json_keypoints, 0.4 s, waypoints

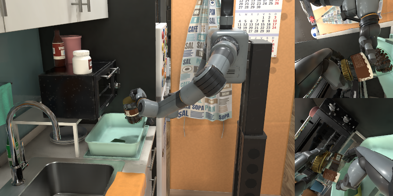R 510 95 162, 60 80 1, 80 -59 -3, 73, tips 11 2 123, 28 91 125, 6 92 124, -17 92 121. L 518 122 240, 81 -50 -31, 33 82 -47, 41, tips 16 -9 124, 27 -89 125, 6 -44 73, -13 -40 65. Camera 252 1530 689, 12 -95 -29, -99 -12 -2
{"right": {"points": [438.6, -0.9, 160.8, 472.8, 123.1, 163.2, 547.3, 67.9, 160.5], "thumb": [11.1, 2.2, 122.9], "index": [27.6, 91.2, 124.7], "middle": [5.6, 91.9, 124.3], "ring": [-16.6, 92.0, 121.4]}, "left": {"points": [420.8, 182.8, 276.8, 527.9, 147.2, 225.9, 507.6, 97.4, 254.2], "thumb": [16.2, -9.1, 123.9], "index": [27.4, -88.7, 125.4], "middle": [5.6, -44.0, 72.7], "ring": [-13.1, -40.0, 64.9]}}

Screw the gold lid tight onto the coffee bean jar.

{"right": {"points": [438.4, -1.3, 161.1, 478.6, 118.2, 163.4, 540.9, 72.1, 161.1], "thumb": [19.2, 48.9, 114.6], "index": [25.6, 61.5, 121.8], "middle": [5.6, 76.1, 122.4], "ring": [-15.7, 86.0, 121.6]}, "left": {"points": [420.6, 184.0, 280.7, 525.5, 142.0, 234.4, 510.3, 105.2, 255.2], "thumb": [20.7, -51.6, 112.8], "index": [24.4, -45.7, 115.4], "middle": [5.6, -44.1, 67.9], "ring": [-13.1, -40.0, 61.1]}}
